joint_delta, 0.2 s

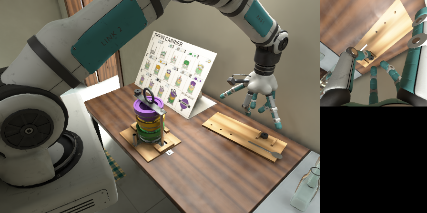R joints -7 54 72 0 55 -4, 715 82 897, -1 0 -100, 98 18 -1, 36, tips 0 -26 146, 113 -37 129, 15 21 146, -15 21 146, -113 -36 129. Torso joints 708. Base. Camera 132 -368 1384, 35 74 -57, 89 -45 -3

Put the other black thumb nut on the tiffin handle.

R526575390500531504499t500500500i500500500m500501500r500500500l500500500
